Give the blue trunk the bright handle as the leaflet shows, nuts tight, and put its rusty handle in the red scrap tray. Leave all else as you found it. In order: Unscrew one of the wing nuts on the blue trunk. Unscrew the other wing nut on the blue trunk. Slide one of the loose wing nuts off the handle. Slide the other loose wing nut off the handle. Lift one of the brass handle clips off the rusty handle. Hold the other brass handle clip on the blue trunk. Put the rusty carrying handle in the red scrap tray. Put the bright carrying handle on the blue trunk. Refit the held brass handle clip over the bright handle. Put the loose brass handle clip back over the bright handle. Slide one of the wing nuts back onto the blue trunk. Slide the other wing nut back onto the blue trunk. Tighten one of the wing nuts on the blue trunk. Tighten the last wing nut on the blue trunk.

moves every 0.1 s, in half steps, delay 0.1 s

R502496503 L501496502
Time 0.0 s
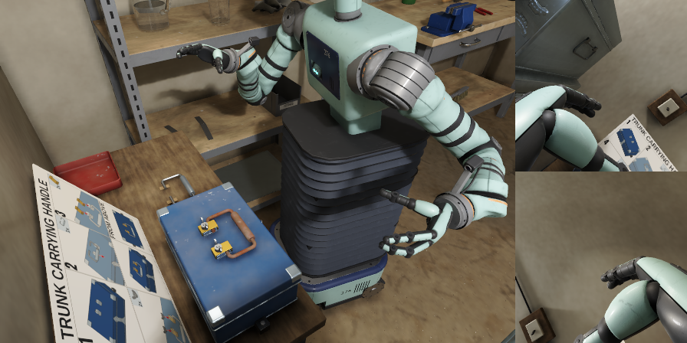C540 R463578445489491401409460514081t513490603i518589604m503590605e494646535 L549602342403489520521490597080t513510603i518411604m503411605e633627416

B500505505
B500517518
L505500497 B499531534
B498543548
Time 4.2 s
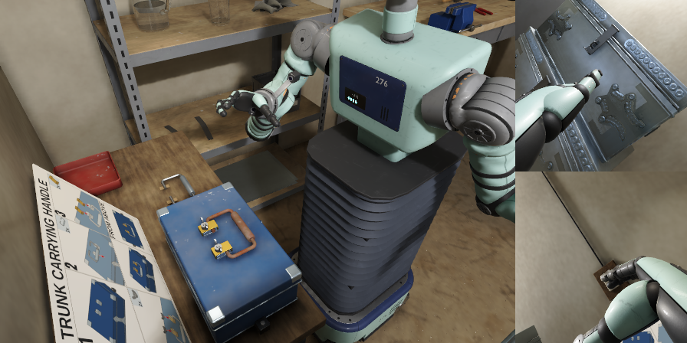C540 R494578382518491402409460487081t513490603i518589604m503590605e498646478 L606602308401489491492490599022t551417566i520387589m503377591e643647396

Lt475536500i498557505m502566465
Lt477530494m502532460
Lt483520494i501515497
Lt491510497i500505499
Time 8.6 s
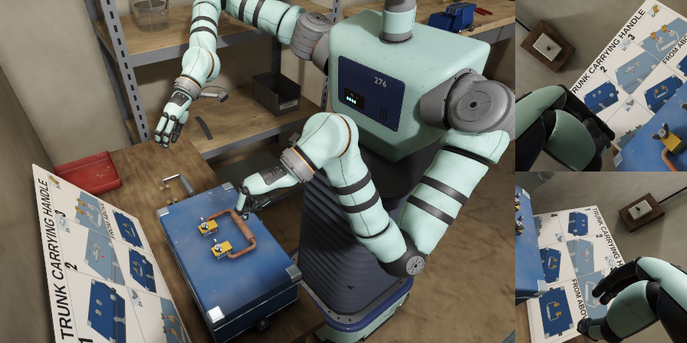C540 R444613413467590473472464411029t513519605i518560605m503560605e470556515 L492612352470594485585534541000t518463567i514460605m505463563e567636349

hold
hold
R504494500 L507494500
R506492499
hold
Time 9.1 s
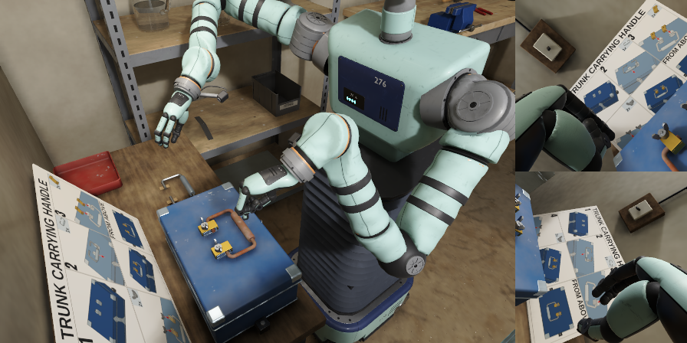C540 R444613413467591473472464411029t513519605i518560605m503560605e470556515 L492612352470594485585534541000t518463567i514460605m505463563e567636349

hold
R502498499 L490512499500508500500
L474528499499518498500
L463540496501524497500
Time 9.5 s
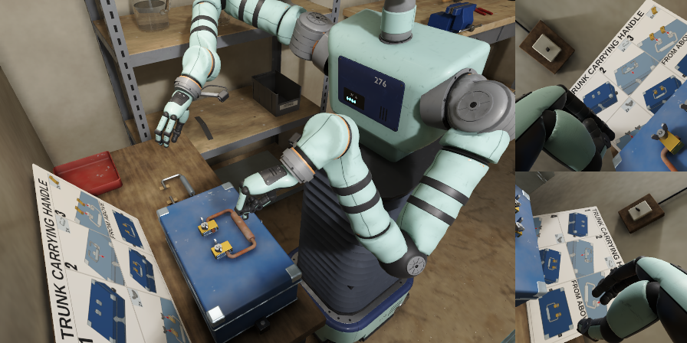C540 R445612412467590473472464411029t513519605i518560605m503560605e469556514 L491613352469594486586534539000t518463567i514460605m505463563e568636348

L456546496502528496500
L454550497501532497500
R503496501 L455548499502532499500
L464540498502526499500
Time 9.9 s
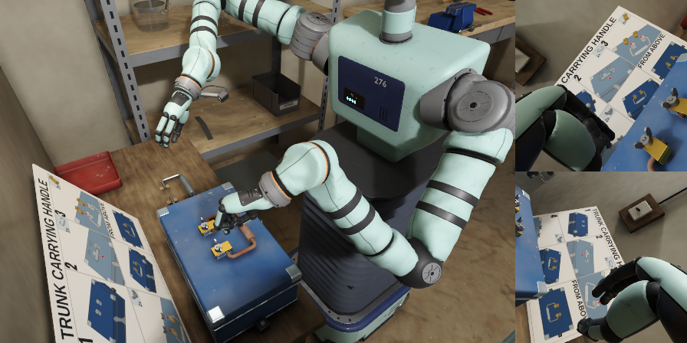C540 R445613412467591473472464411029t513519605i518560605m503560605e469556514 L482624352470595492593531520000t518463567i514460605m505463563e572634342

L473530497502520499500
L486516499
hold
hold
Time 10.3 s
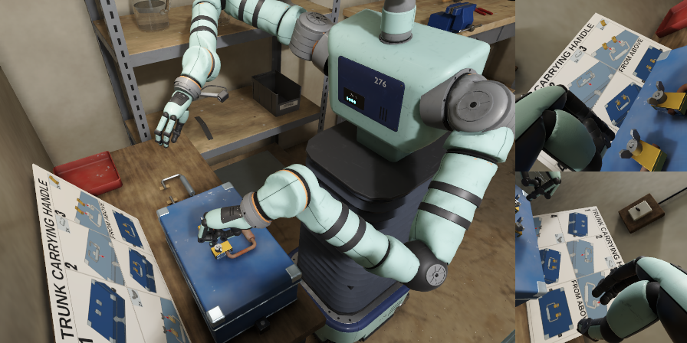C540 R445612412467591473472464411029t513519605i518560605m503560605e470556515 L475631352471596498595529507000t518463567i514460605m505463563e572633340

hold
L502506499
L502516499500502500500
L503520501
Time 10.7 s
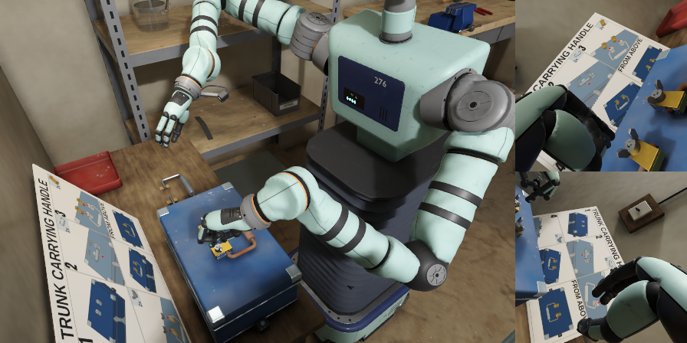C540 R445612412467590473472464411029t513519605i518560605m503560605e470556515 L475633352471596498595529507000t518463567i514460605m505463563e572634340

L503518501
L510510497
L518500492
L522496494
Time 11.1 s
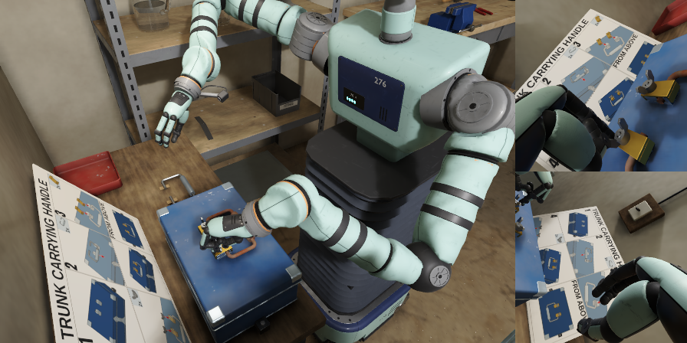C540 R445612412467591473472464411029t513519605i518560605m503560605e470556515 L476636351471596498595529506000t518463567i514459605m505463563e575635341

L522496499
L521496504
L517496509i501503499
L513496514
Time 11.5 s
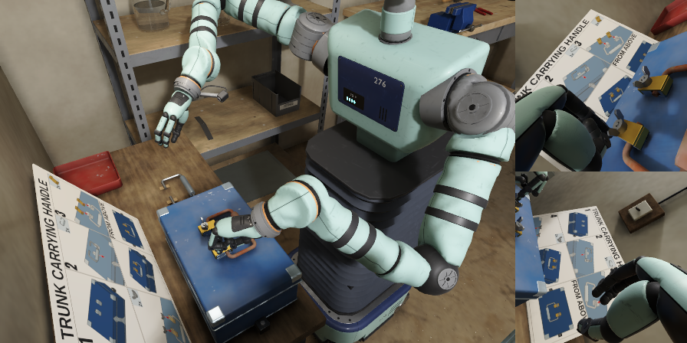C540 R444613412467591473472464411029t513519605i518560605m503560605e470556515 L480636351471596498595529506000t518463567i514455606m505463563e578636340

L508496518i501506498
L503496521i501507498
L496496525i501509497
L490496522i501504499
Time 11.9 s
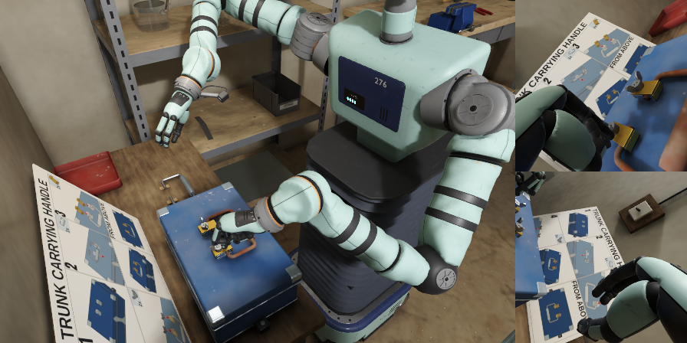C540 R445612412467591473472464411029t513519605i518560605m503560605e470556515 L481636354471596498595529507000t518463567i514459605m505463563e578637341

L487498521
L485498514
L482496506
L482496501i499498501
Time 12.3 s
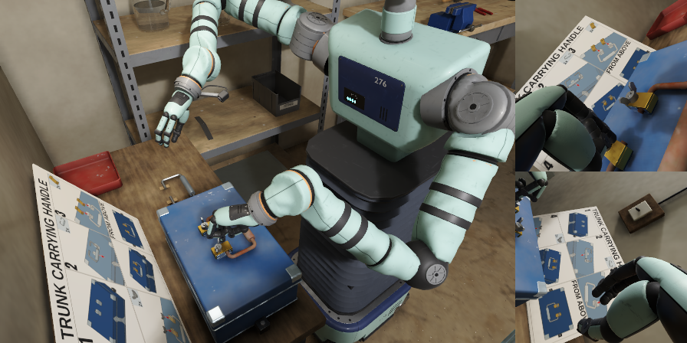C540 R445612412467590473472464411029t513519605i518560605m503560605e470556514 L478636358471596498595529506000t518463567i515464603m505463563e575637343

L486496496
L490496492i499495502
L492496486i499494502
L497496483i499495502
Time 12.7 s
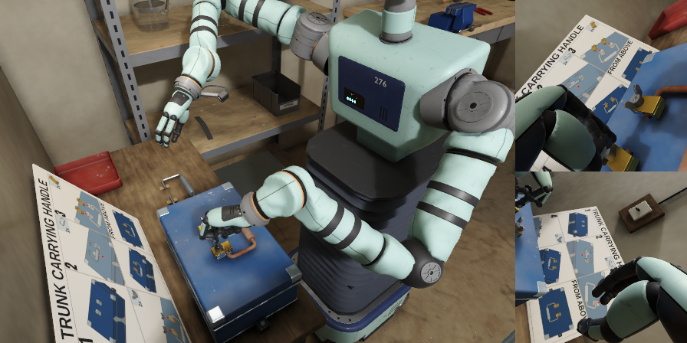C540 R445612412467590473472464411029t513519605i518560605m503560605e469556514 L474636357471596498595529506000t518463567i515464603m505463563e572636343

L504498479
L510498478i499496501
L515498478i499495501
L518498480
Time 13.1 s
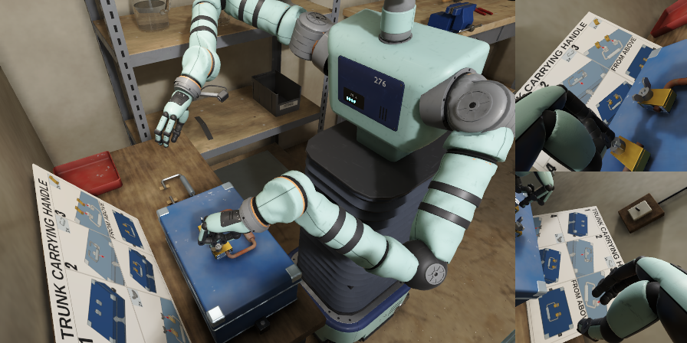C540 R445612413467590473472464411029t513519605i518560605m503560605e470556515 L474636354471596498595529506000t518463567i514460605m505463563e573635342

L521498485
L522498490
L523496496
L521496504i500501500
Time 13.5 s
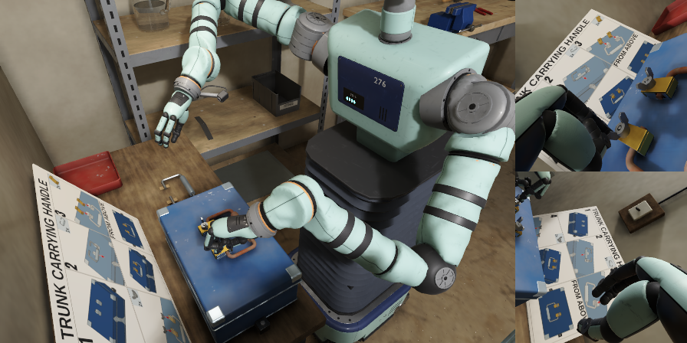C540 R445613412467591473472464411029t513519605i518560605m503560605e469556514 L478636350471596498595529506000t518463567i514457605m505463563e577635340

L518498510
L514498515
L507496519
L500496521
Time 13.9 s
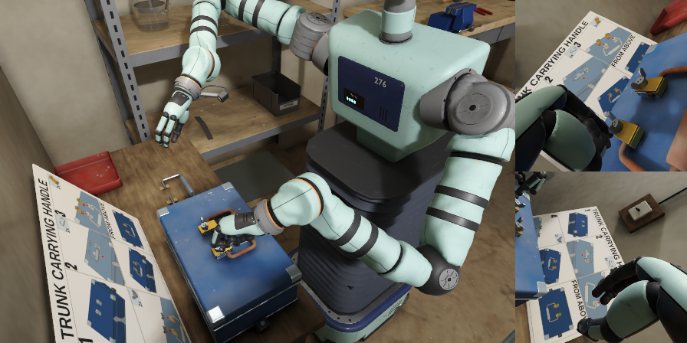C540 R445612412467591473472464411029t513519605i518560605m503560605e470556515 L481636352471596498595529507000t518463567i514455606m505463563e579636340

L495496524i500503499
L490498522i500504499
L485498522
L484496516
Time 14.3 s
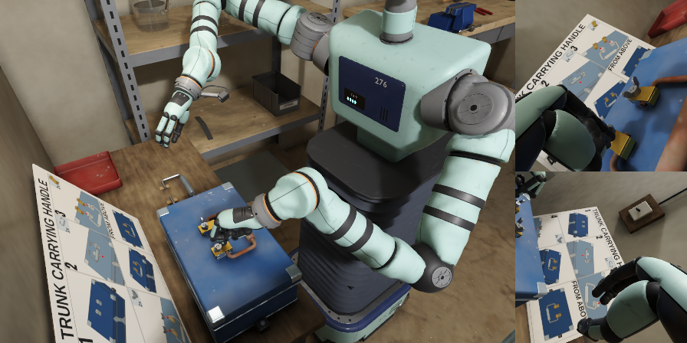C540 R445612412467591473472464411029t513519605i518560605m503560605e470556514 L479636356471596498595529507000t518463567i515462604m505463563e577637342

L483496507i500499500
L484496500
L485496495i500499500
L489496490i499498501
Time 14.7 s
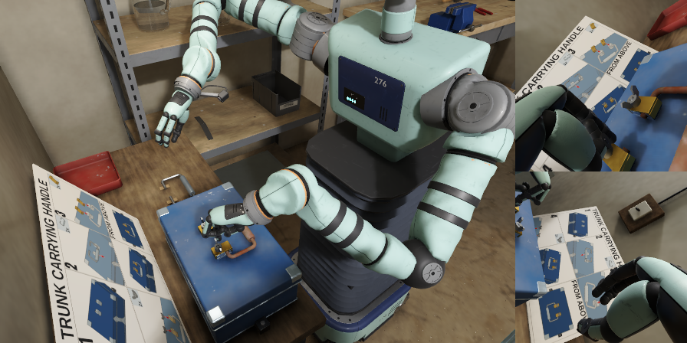C540 R445612412467590473472464411029t513519605i518560605m503560605e470556514 L476636358471596498595529506000t518464568i515465603m505463563e573636343

L494498485i499497501
L499498482i499496501
L504498479
L509496476i499496501
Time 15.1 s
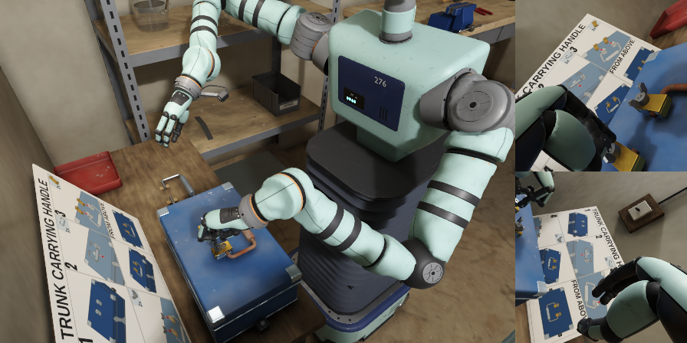C540 R445612413467590473472464411029t513519605i518560605m503560605e469556515 L474636355471596498595529506000t518464568i515463603m505463563e572635342

L515498478i499495502
L520498479
L523498484i499495501
L523498491i499499500
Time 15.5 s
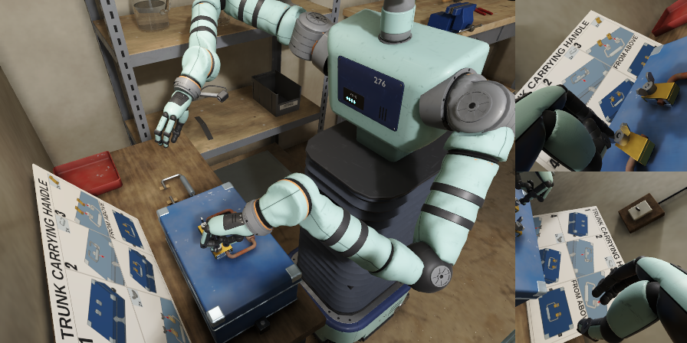C540 R444613412467591473472464411029t513519605i518560605m503560605e469556514 L476635351471596498595529506000t518463567i514456606m505463563e575635340

L522496499
L519498505i500502499
L518498510i500503499
L514498515i500503499
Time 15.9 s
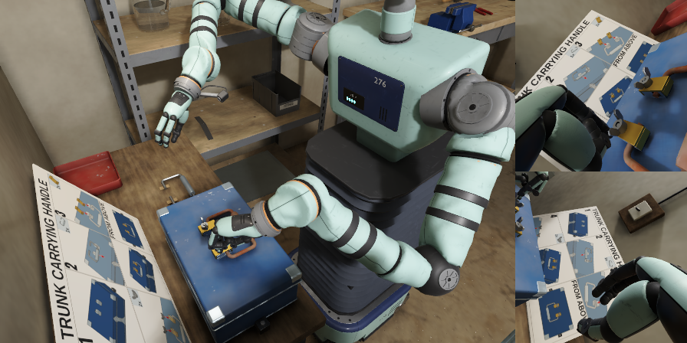C540 R445612412467591473472464411029t513519605i518560605m503560605e470556515 L480635351471596498595529506000t518463567i514456606m505463563e578636339

L507496519i500503499
L500496521
L496496521
L492496521
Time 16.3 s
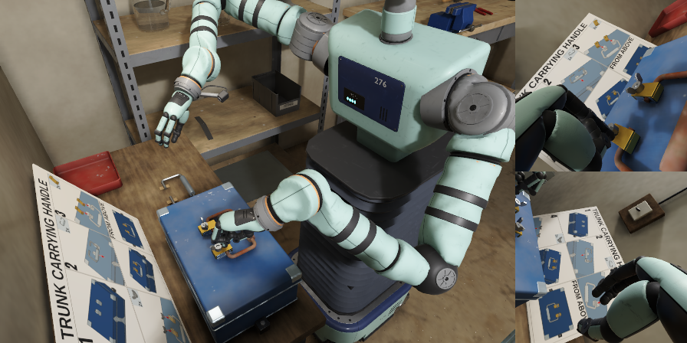C540 R445612412467591473472464411029t513519605i518560605m503560605e470556514 L481635355471596498595529507000t518463567i515461604m505463563e578637341

L486496520
L483498515i500499500
L483498507
L484496500
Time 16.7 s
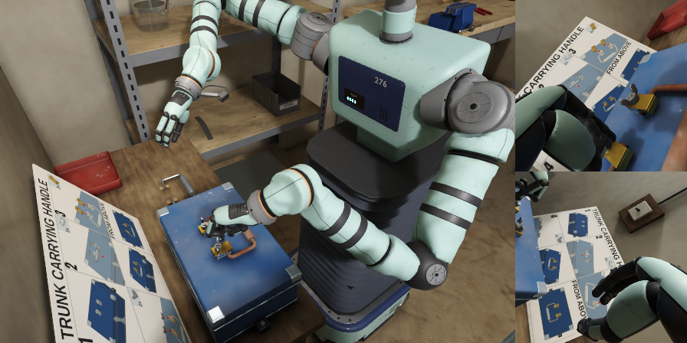C540 R445612412467590473472464411029t513519605i518560605m503560605e470556514 L477635358471596498595529506000t518463567i515464603m505463563e575636343

L485496495
L491496489i499496501
L495496484i499495501
L499496482i499495501
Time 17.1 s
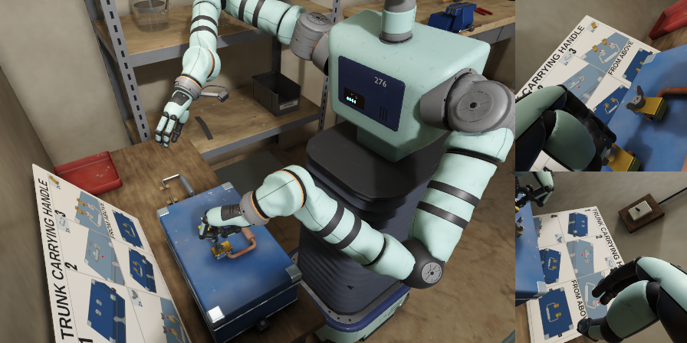C540 R445612412467590473472464411029t513519605i518560605m503560605e470556514 L474635357471596498595529506000t518464568i515464603m505463563e572635343

L504498479i499495501
L512498477i499494501
L516498476i499494501
L518498480i499494501
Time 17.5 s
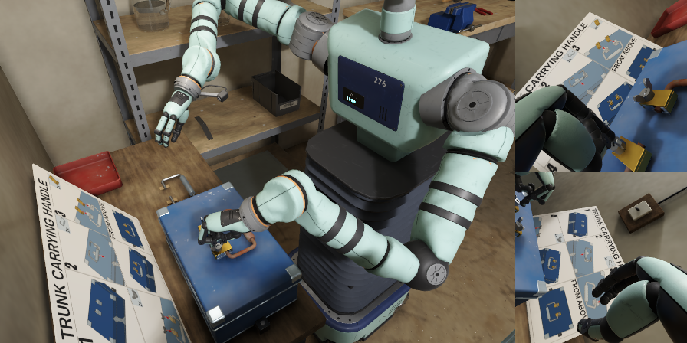C540 R444612413467590473472464411029t513519605i518560605m503560605e469556515 L475635353471596498595529506000t518463567i514460605m505463563e573634341

L520498483i499494501
L517498490
Li499498500
hold
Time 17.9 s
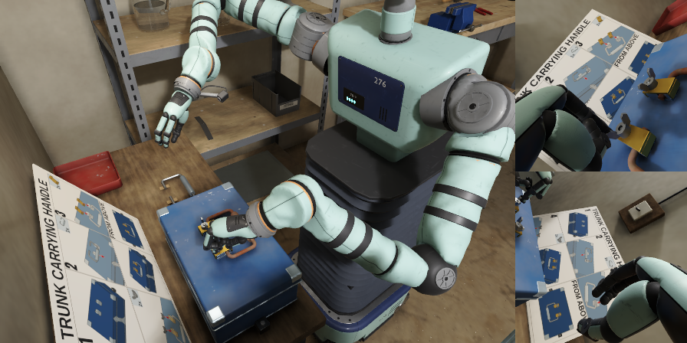C540 R445612412467591473472464411029t513519605i518560605m503560605e469556514 L478635350471596498595529506000t518463567i514455606m505463563e576635339

hold
L512498500i500500499
L517496502i500501499
L519496505i500501499
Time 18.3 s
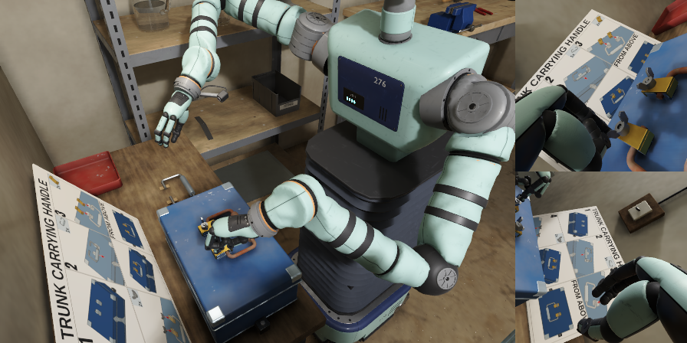C540 R444613412467591473472464411029t513519605i518560605m503560605e470556515 L478635351471596498595529506000t518463567i514455606m505463563e577635339

L518498510i500502499
L514498515i500502499
L507496519i500502499
L500496521i500501499
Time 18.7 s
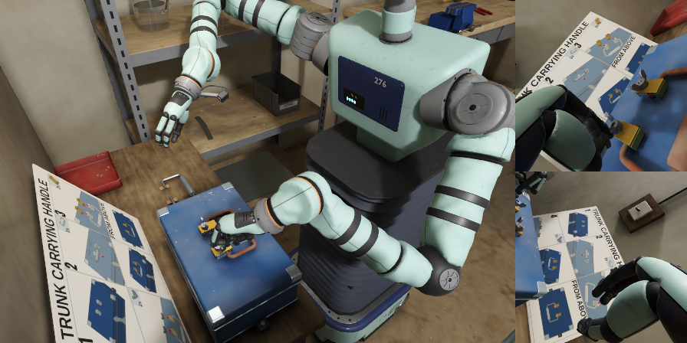C540 R445612412467591473472464411029t513519605i518560605m503560605e470556515 L481635353471596498595529507000t518463567i514457605m505463563e578636340

L495498524i500500499
L490498522
L486496520
L485496514i499497500
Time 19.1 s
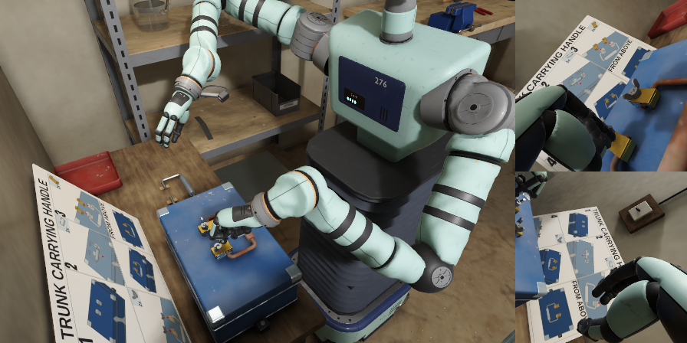C540 R445612412467591473472464411029t513519605i518560605m503560605e470556514 L479635357471596498595529506000t518463567i515462604m505463563e576636342

L483498507
L483498498i499494501
L487496494i499493502
L491496489i498492502
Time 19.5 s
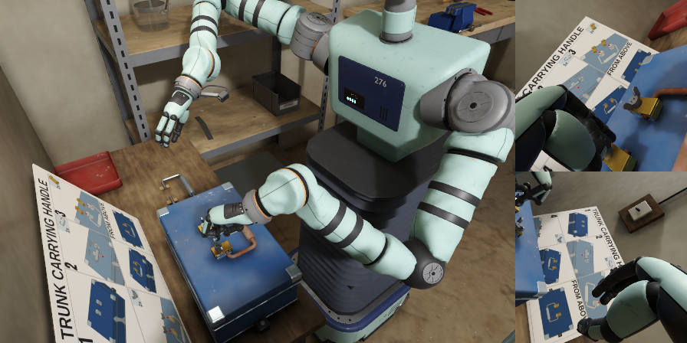C540 R445612412467590473472464411029t513519605i518560605m503560605e469556514 L475635358471596498595529506000t518463568i515463604m505463563e573636343

L495496484i498492502
L501496481i499493501
L504496479i499493501
L510498478i499492501
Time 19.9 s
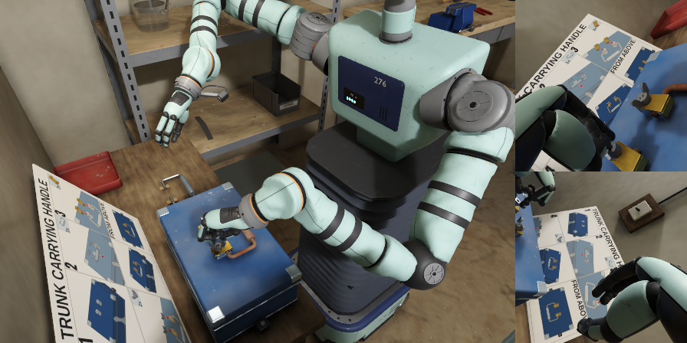C540 R445612412467590473472464411029t513519605i518560605m503560605e470556514 L474635355471596498595529506000t518463567i515461604m505463563e572634341

L516498479i499493501
L519496482i499494501
L521498485i499496500
L522498494i499498500
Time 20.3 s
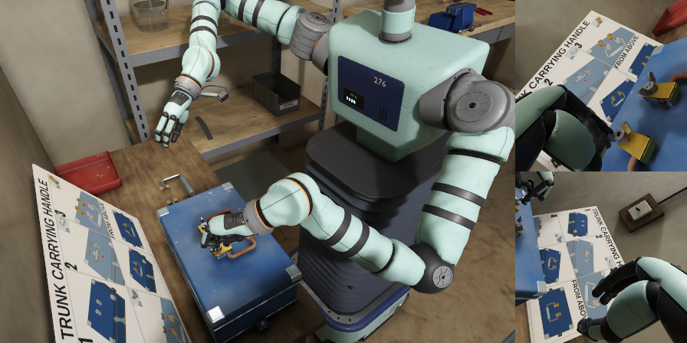C540 R444613413467591473472464411029t513519605i518560605m503560605e469556515 L476635351471596498595529506000t518463567i514455606m505463563e575634339

L522498501
L520498507
L516498511i500501499
L509498516i500503499
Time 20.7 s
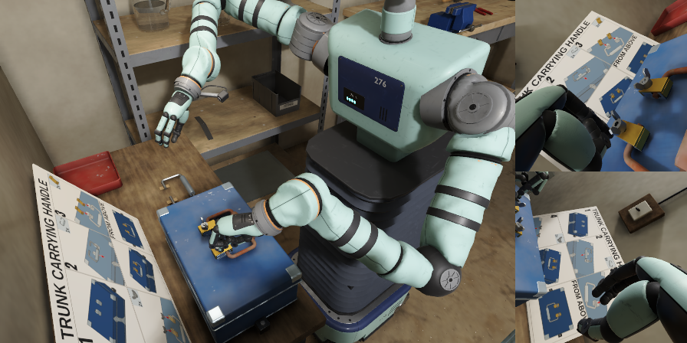C540 R445612412467590473472464411029t513519605i518560605m503560605e470556515 L480635351471596498595529506000t518463567i514457606m505463563e578635339

L504496519
L499496519
L495496519
L490498518
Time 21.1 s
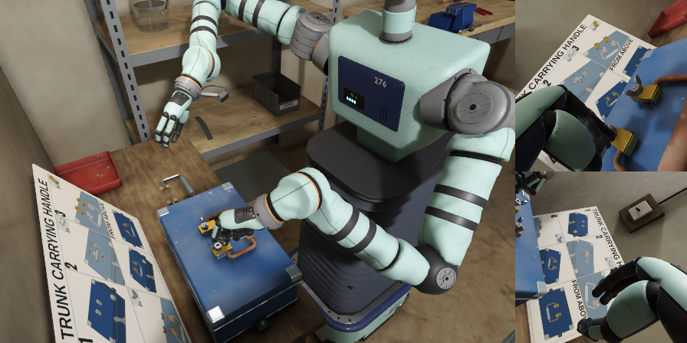C540 R445612412467591473472464411029t513519605i518560605m503560605e469556514 L480635355471596498595529506000t518463567i515461604m505463563e578636340

L486498513
L484496509
L484496505
L487498498
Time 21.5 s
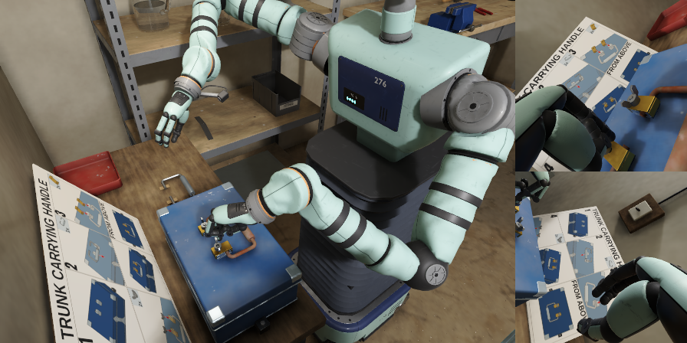C540 R445612412467591473472464411029t513519605i518560605m503560605e470556514 L477635358471596498595529506000t518463567i515461604m505463563e574636342

L489496493
L493496488
L497496483
L501496481
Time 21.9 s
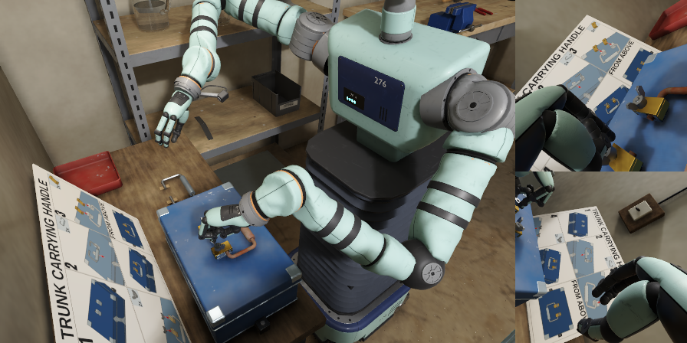C540 R445612412467591473472464411029t513519605i518560605m503560605e470556514 L474635356471596498595529506000t518463567i515461604m505463563e572635342

L505496481
L509498483
L509498488
L508496490i500498501
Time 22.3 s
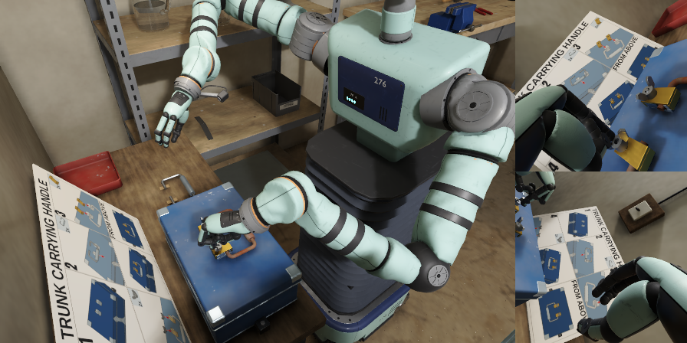C540 R445612412467591473472464411029t513519605i518560605m503560605e470556515 L475635353471596498595529506000t518463567i515460604m505463563e573634340

L506494494
L502482503
L495470515i500501500
L481478534
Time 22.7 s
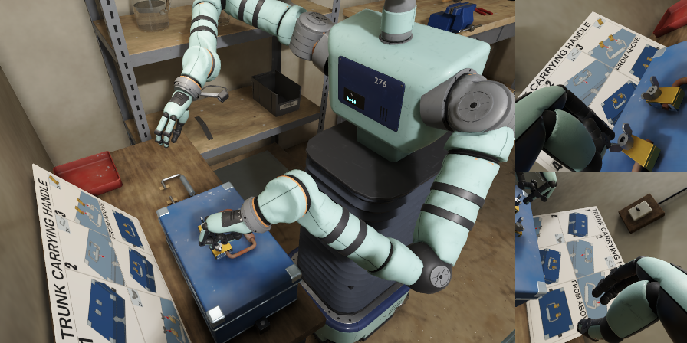C540 R445612412467591473472464411029t513519605i518560605m503560605e470556515 L475633352471596498595529506000t518463567i515459605m505463563e573633339

L470490552
L470496555
L473498548
L483504533
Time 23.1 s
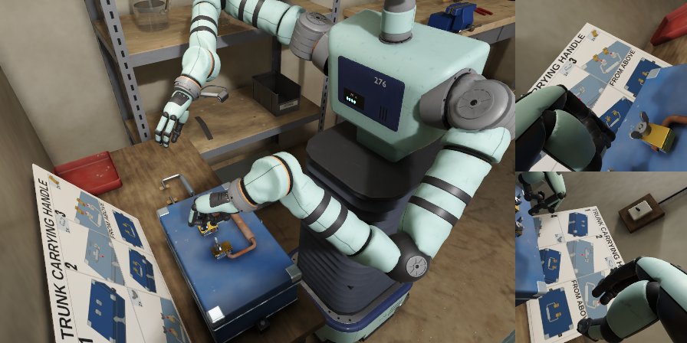C540 R445613412467591473472464411029t513519605i518560605m503560605e470556514 L468631363471596498595529506000t518463567i515461604m505463563e566632344

L492512518
L498518508
L503520501
L510512494
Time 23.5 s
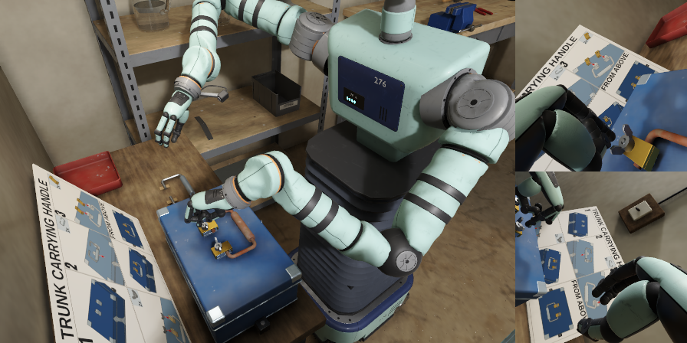C540 R445612412467591473472464411029t513519605i518560605m503560605e470556514 L466635366471596498595529506000t518463567i515461604m505463563e563633347

L518502492
L522496494
L524496497i500499500
L523496503
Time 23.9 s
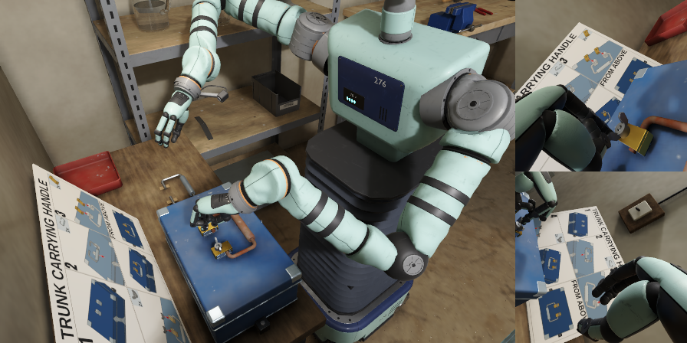C540 R445613412467591473472464411029t513519605i518560605m503560605e470556515 L469636365471596498595529506000t518463567i514458605m505463563e566635347

L519496509
L514496515
L507498519
L500496521
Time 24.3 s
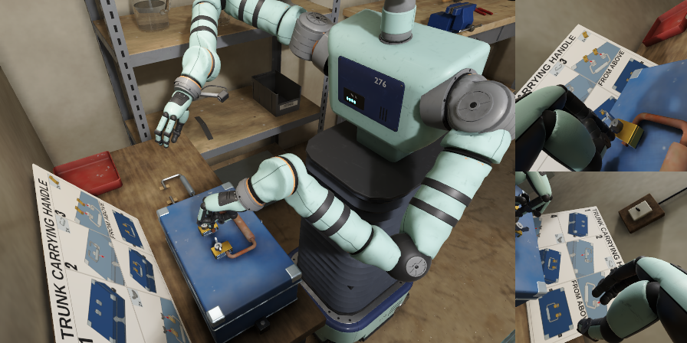C540 R445612412467591473472464411029t513519605i518560605m503560605e470556515 L472636367471596498595529506000t518463567i515461604m505463563e568636347

L496496521
L491496519i500499500
L488496519i500499500
L485496514i499497501
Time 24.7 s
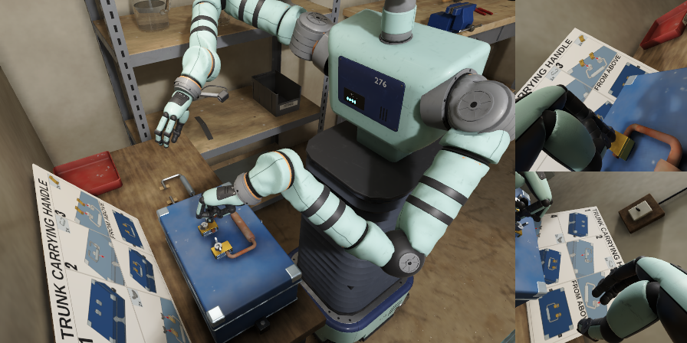C540 R445612412467591473472464411029t513519605i518560605m503560605e470556514 L471636371471596498595529506000t518463567i515463603m505463563e566636349

L483496507i499496501
L484496500i499494502
L485498495
L489498490i499494502
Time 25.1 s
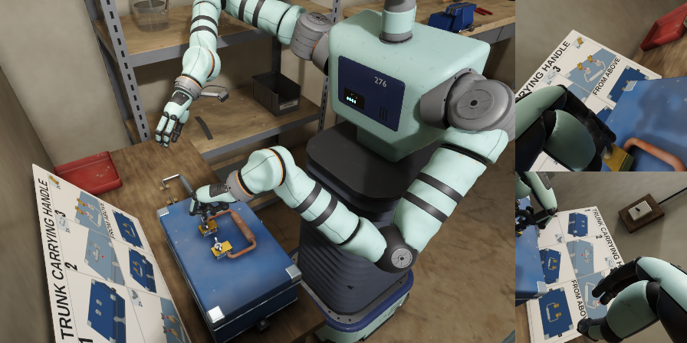C540 R445612412467590473472464411029t513519605i518560605m503560605e470556514 L467636372471596498595529506000t518463568i515463604m505463563e563635351

L494496485i499496501
Li499495501
L500496496
hold
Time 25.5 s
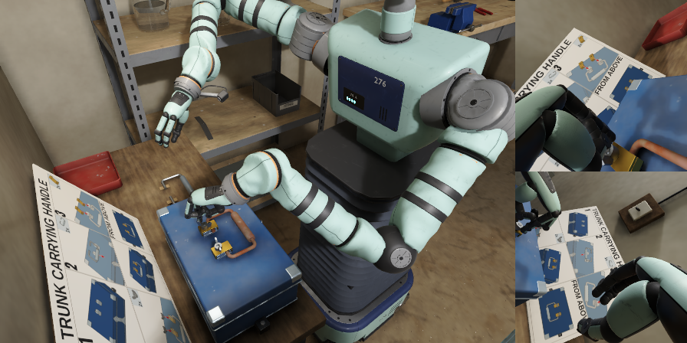C540 R445613412467591473472464411029t513519605i518560605m503560605e469556514 L465636371471596498595529506000t518463567i515462604m505463563e562634350

hold
L504498491i499494502
L506498483
L510498478i499494501
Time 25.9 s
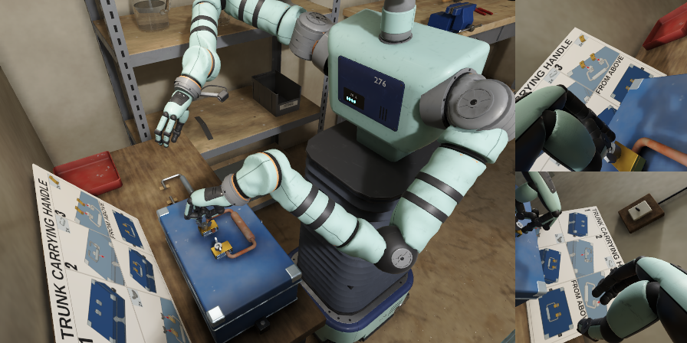C540 R445612413467590473472464411029t513519605i518560605m503560605e469556514 L465636370471596498595529506000t518463567i515461604m505463563e562634350

L515498478i499495501
L517498481
L520496486i499498500
L523496491
